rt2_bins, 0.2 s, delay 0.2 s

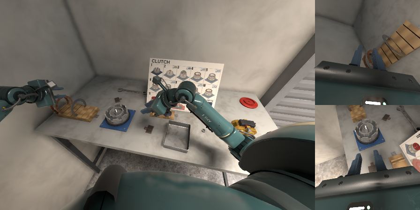R 464 -96 166, 50 58 -65, 76 -65 1, 33. L 705 286 178, 78 -25 -57, -59 -2 -81, 27. Base. Head -19 44. Camera 107 -27 534, 68 -24 -69, -33 -94 0

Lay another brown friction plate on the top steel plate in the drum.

0 128 128 128 128 128 128 179 130 134 114 147 109 132 192 128 128 128 128 128
